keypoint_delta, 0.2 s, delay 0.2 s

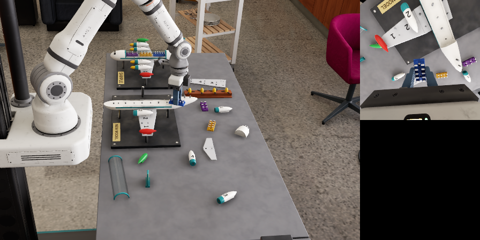R 34 899 1494, 0 100 0, 30 0 95, 27. Base. Camera 1073, 3 55 83, 100 -5 0

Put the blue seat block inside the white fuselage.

R449529595513499526483499478
